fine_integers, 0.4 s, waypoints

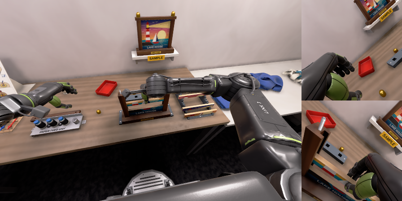R 469 -38 145, 7 2 -100, 99 10 8, 7, tips 14 34 124, 21 56 126, 4 56 125, -13 55 122, -28 53 110. L 458 292 223, 41 -10 -91, -88 21 -42, 49, tips 14 -15 124, 20 -78 126, 4 -79 125, -12 -79 122, -28 -81 109. Base. Camera 100 -10 550, 66 -10 -74, -15 -99 0
46936,-3826,14530,20803,23002,1034,749,1440,3381,12442,2102,5614,12569,392,5647,12464,-1275,5475,12157,-2770,5318,10964,45762,29167,22297,-17510,22224,-4962,4853,1449,-1488,12414,2049,-7805,12561,383,-7877,12495,-1241,-7890,12168,-2799,-8128,10875,0,0,0

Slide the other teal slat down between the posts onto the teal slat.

46926,-3823,10837,20805,22997,1044,0,1340,4481,12142,2002,4914,12369,392,5547,12464,-1175,5275,12057,-2767,5380,10960,45790,29166,22284,-17508,22223,-4951,4873,1458,-1465,12414,2048,-7800,12563,386,-7882,12491,-1238,-7855,12172,-2793,-8133,10872,-1,0,-1
